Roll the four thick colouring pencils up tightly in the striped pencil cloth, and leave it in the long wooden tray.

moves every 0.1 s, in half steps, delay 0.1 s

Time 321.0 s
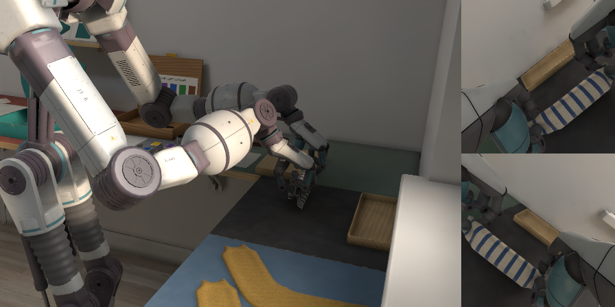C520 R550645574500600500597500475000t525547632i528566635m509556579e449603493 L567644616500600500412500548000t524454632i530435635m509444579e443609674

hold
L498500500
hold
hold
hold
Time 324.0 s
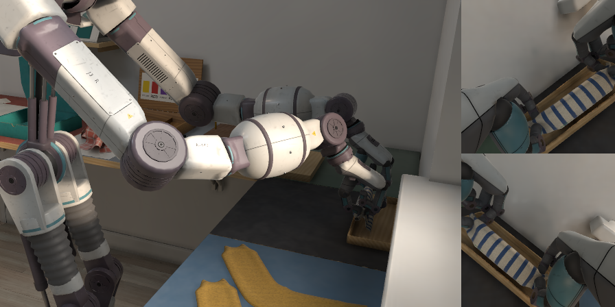C520 R589644540499600500598501478000t525547632i528566635m509556579e465587486 L606643583499600500411499546000t524454632i530435635m509444578e481596638

R518524492 L520522495
R518520494 L518520494
R518516492 L518516494
R518518492 L518516494
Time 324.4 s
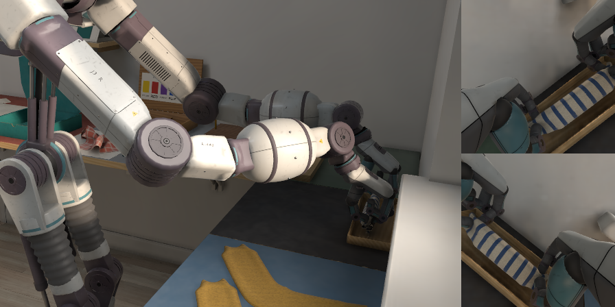C520 R595649538500600500598501478000t525547632i528566635m509556579e467587490 L612648581500600500411499546000t524454632i530435635m509444578e484593634

R517516492 L518516494
R516512494 L516514494
R509506496
L502502499
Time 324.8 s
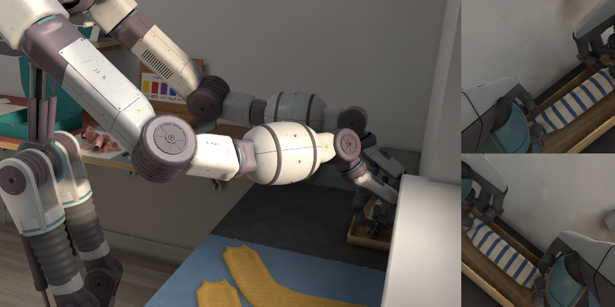C520 R598652536500600500598501478000t525547632i528566635m509556579e469585492 L616652579500600500411500546000t524454632i530435635m509444578e487590631

L500500502
R500500500
hold
hold
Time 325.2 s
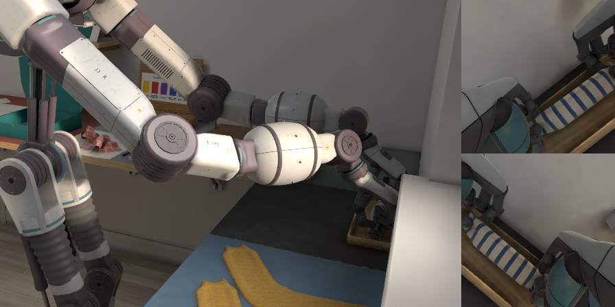C520 R599652536500600500598500478000t525547632i528566635m509556579e469585493 L616652579500600500411500546000t524454632i530435635m509444578e488590630

hold
L500500500
hold
Rt501506496i501493495m500500503 Lt502493496i500507495m500501503
Rt500494501i499508499m500500507 Lt501505501i498492499m500502509
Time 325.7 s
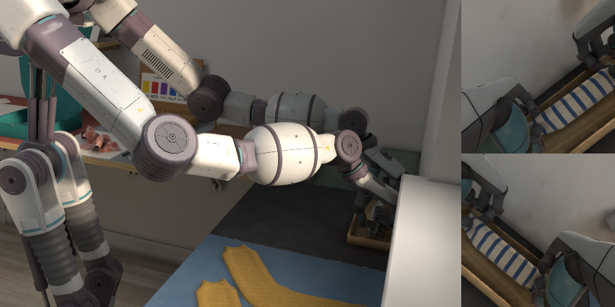C520 R599653536500600500598500478000t525547632i528566635m509556579e469585493 L616652579500600500411500546000t524454632i530435635m509444578e488590630

R500500502t499486501i497517500m500499512 Lt500513501i496482500m500501509
Rt499484502i497519501m500498510 Lt500516502i496480501m500500508
Rt499489501m499500507 Lt499511501i497487501m500500507
Rt500496500i499504500 Lt500504500i499496500
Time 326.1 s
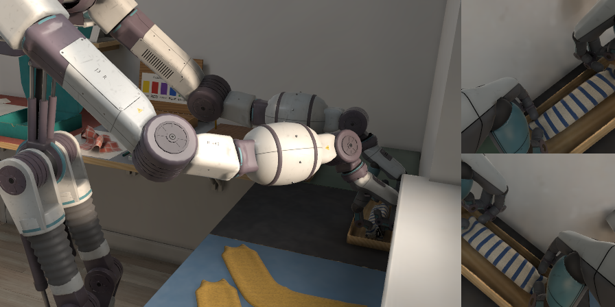C520 R599653536500600500598500478012t524535633i526581635m509554590e469585493 L616652579500600500411500546011t524464633i526419635m509446588e488590630

hold
hold
hold
R498498500
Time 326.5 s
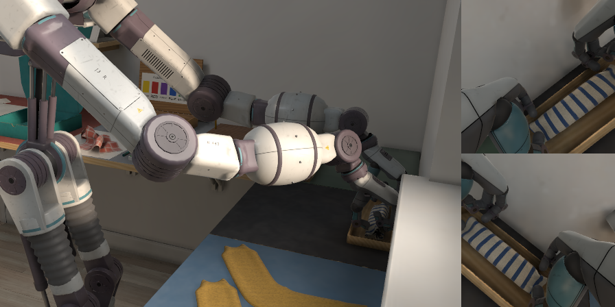C520 R599653536500600500598500478018t524531633i525585635m508555593e469585493 L616652579500600500411500546017t524468633i525415635m509446593e488590630

L498498500
hold
L498498501
R498496501 L498496501
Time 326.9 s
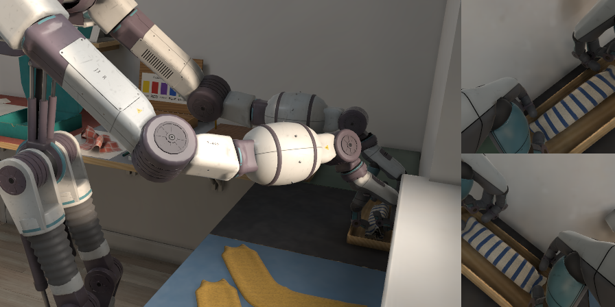C520 R598652536500600500598500478018t524531633i525585635m508555593e469585493 L616652579500600500411500546017t524468633i525415635m509446593e487590630

R494486499 L497486505
R490476498 L494476509
R482470498e492498473 L488472514
R473472501 L480472515
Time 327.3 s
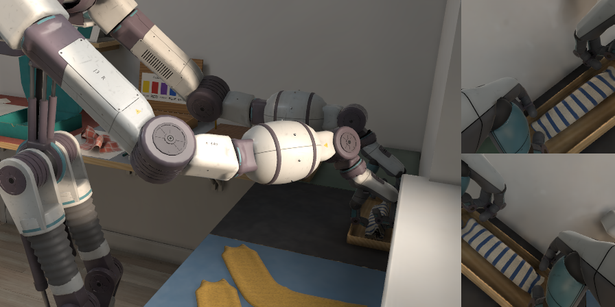C520 R598651536500600500598500478018t524531633i525585635m508555593e468586491 L615650580500600500411500545017t524468633i525415635m509446593e487591632

R461474500 L467474523
R453472507 L460472527
R445464505 L455464532
R441454506 L452454535
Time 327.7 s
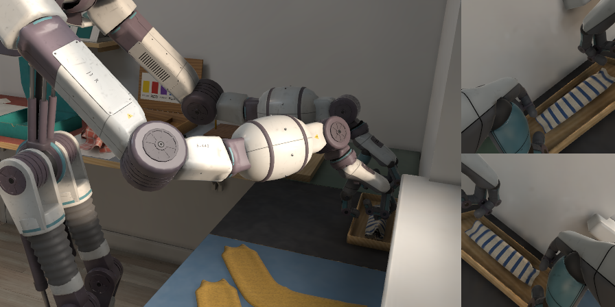C520 R591645536500600500598500478018t524531633i525585635m508555593e463588484 L610644584500600501411500545017t524468633i525415635m509446593e481595639

R439448503 L452450535
R437448503e477500461 L452448535
R439448503 L454448536
R444450502 L456450534
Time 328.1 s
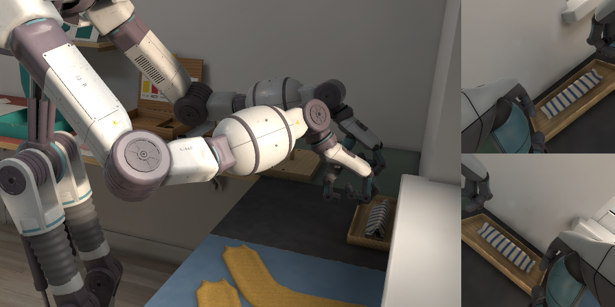C520 R579635537501600500597499478018t524531633i525585635m508555593e457590476 L600634591501600501411501545017t524468633i525415635m509446593e474599649

R465470501 L472470522
R487490501 L490490508
hold
L504500499500500502500
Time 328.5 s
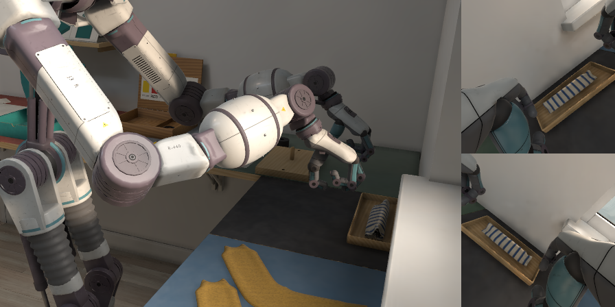C520 R569626537501600500597499478018t524531633i525585635m508555593e454590471 L592626597501600500411501545017t524468633i525415635m509446593e471601655

hold
hold
R498498500
R500498500
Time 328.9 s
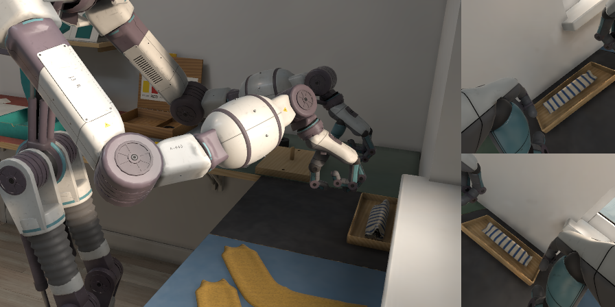C520 R570627537500600500597500478018t524531633i525585635m508555593e454590472 L593626597500600500411500545017t524468633i525415635m509446593e471600655

hold
hold
hold
hold
